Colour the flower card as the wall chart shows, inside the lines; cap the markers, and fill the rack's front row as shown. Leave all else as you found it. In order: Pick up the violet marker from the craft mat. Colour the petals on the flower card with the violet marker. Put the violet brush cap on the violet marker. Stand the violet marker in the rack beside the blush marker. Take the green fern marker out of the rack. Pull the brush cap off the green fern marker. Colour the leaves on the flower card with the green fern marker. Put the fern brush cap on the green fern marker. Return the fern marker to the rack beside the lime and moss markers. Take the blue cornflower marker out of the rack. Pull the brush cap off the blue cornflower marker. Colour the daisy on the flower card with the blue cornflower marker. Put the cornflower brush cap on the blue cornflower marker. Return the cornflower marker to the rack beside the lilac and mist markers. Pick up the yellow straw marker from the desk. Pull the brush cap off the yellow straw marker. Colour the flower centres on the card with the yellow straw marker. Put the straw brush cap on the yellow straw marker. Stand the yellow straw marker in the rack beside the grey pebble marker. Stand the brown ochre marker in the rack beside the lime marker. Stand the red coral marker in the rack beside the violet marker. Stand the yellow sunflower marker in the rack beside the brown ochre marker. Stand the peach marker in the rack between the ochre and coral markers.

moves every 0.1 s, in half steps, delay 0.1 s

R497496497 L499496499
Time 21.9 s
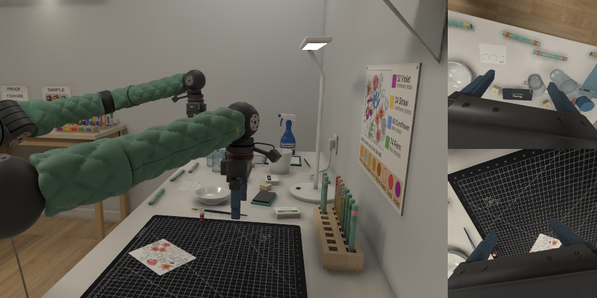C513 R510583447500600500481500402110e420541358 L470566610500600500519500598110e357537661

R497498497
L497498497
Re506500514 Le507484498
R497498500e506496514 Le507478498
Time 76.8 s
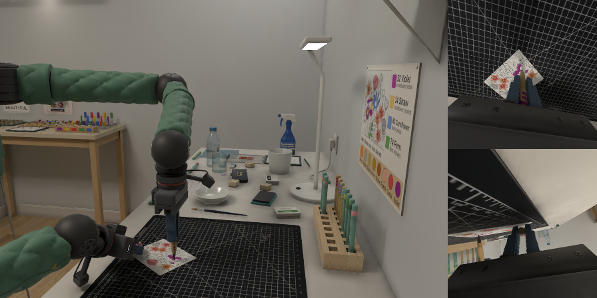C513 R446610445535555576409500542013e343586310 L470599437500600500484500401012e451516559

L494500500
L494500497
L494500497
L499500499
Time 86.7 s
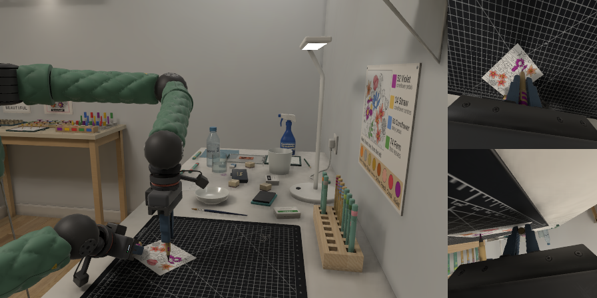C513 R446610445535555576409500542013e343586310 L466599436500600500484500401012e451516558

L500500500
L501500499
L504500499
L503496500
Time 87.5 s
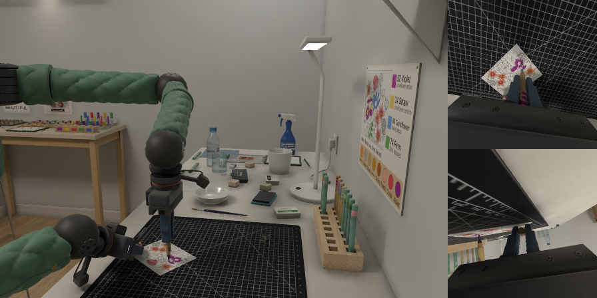C513 R446610445535555576409500542013e343586310 L467598435500600500484500401012e451516558

L494502503
L496502504
L494500506
L493500507
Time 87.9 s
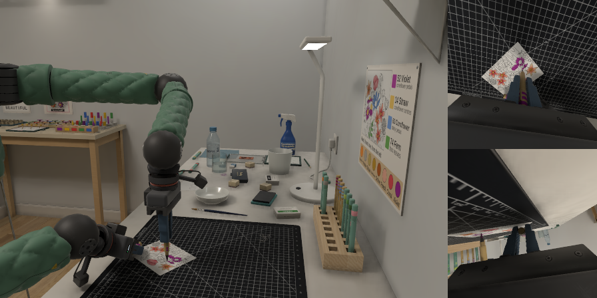C513 R446610445535555576409500542013e343586310 L466599436500600500484500401012e451516559

L494500506
L494500506
L494500506
L493500510
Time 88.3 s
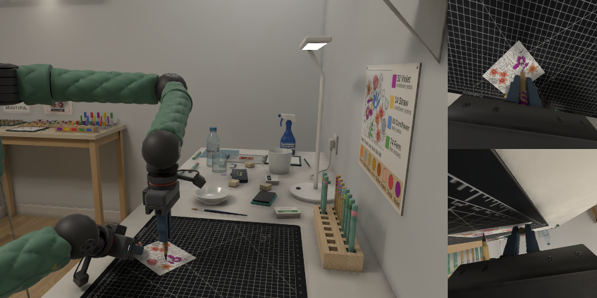C513 R446610445535555576409500542013e343586310 L465599437500600500484500401012e451516559

L493500510
L496500504
L499500496
L503500491
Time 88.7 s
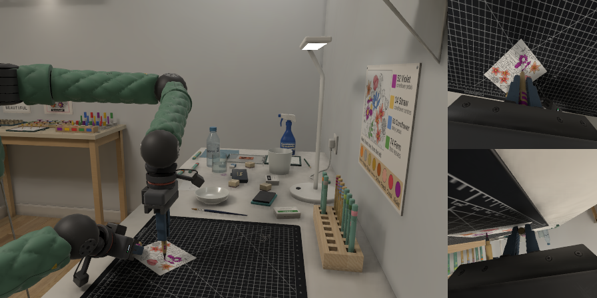C513 R446610445535555576409500542013e343586310 L464599438500600500484500401012e451516560

L503500491
L506500497
L506500500
L504496501
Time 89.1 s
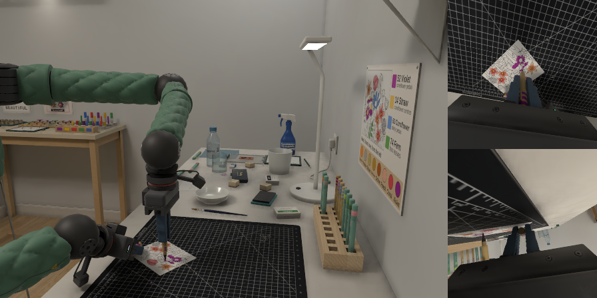C513 R446610445535555576409500542013e343586310 L465599436500600500484500401012e451516559

L501494501
hold
hold
hold
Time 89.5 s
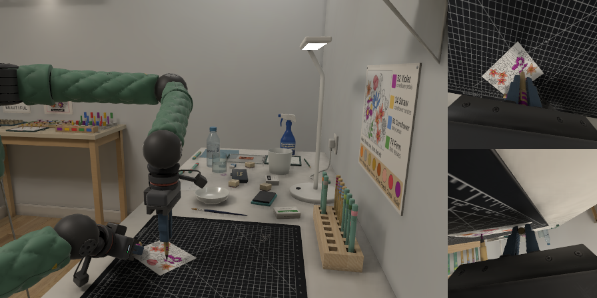C513 R446610445535555576409500542013e343586310 L465598436500600500484500401012e451516559

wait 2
L497490503
L494484503
L489478503
L485474505e501488493
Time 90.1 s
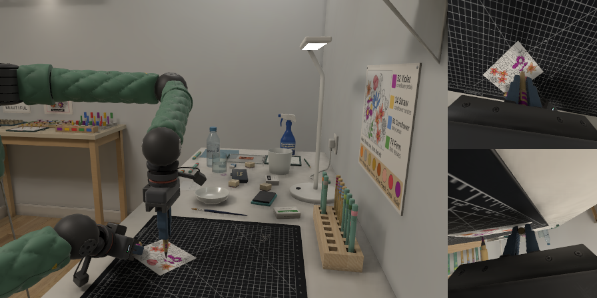C513 R446610445535555576409500542013e343586310 L465596436500600500484500401012e451515559

L489480503
hold
hold
hold
hold
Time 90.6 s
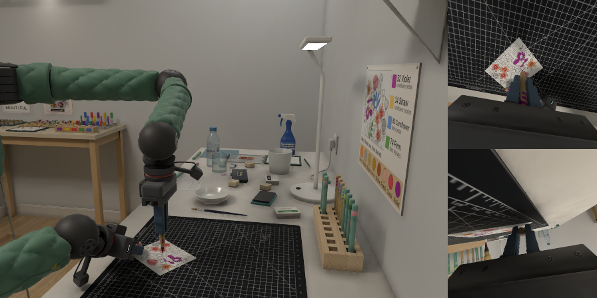C513 R446610445535555576409500542013e343586310 L463594436500600500484500401012e451513559

L503506503
L506514503
L506518503
L506514503
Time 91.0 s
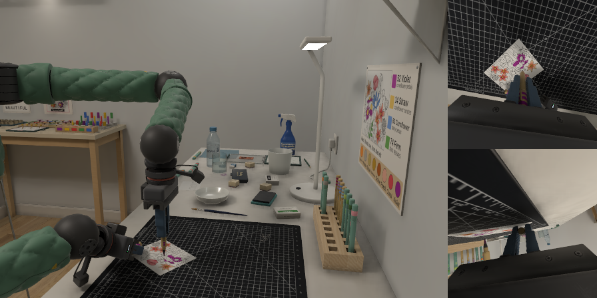C513 R446610445535555576409500542013e343586310 L464596436500600500484500401012e451515559

L504510504
L500504503
L500502503
hold
